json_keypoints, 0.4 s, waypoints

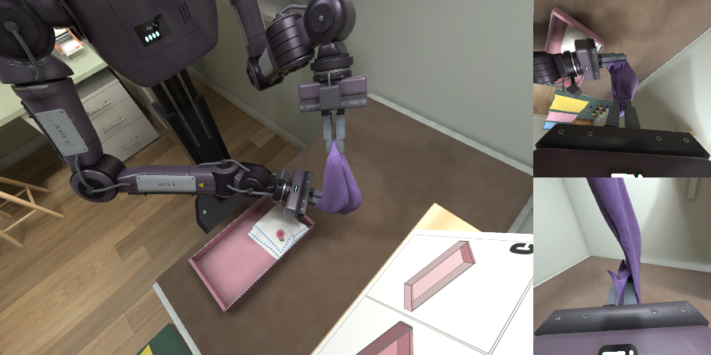R 567 53 172, 83 52 -21, 52 -85 -6, 4. L 532 64 352, 44 -36 -82, 82 55 19, 8. Base. Camera 696 -196 736, -46 28 -84, 68 72 -14
{"right": {"points": [468.0, -9.1, 197.0, 561.1, 63.6, 172.8, 573.6, 43.2, 171.5]}, "left": {"points": [479.1, 108.0, 451.1, 542.9, 71.8, 355.1, 520.2, 56.5, 349.8]}, "base": [0.0, 0.0, 0.000]}

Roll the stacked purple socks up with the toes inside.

{"right": {"points": [467.5, -9.2, 196.3, 562.8, 61.4, 175.6, 570.9, 45.2, 167.2]}, "left": {"points": [484.1, 116.2, 442.4, 542.9, 79.1, 343.7, 520.5, 64.6, 339.6]}}
